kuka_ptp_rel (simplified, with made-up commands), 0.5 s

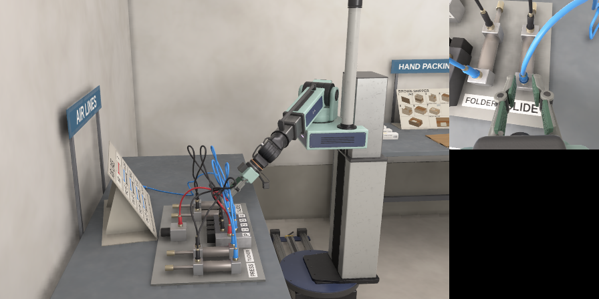R joints -56 75 54 54 -44 -49 70, 517 480 898, 71 11 -70, 15 -99 0, 26. Torso joints 718. Base. Camera 632 2211 1591, -5 -96 -28, -100 6 -1

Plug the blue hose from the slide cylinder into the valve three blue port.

PTP_REL {A1 5.69, A2 3.39, A3 -26.3, A4 -26.4, A5 19.90, A6 2.85, A7 -29.05}
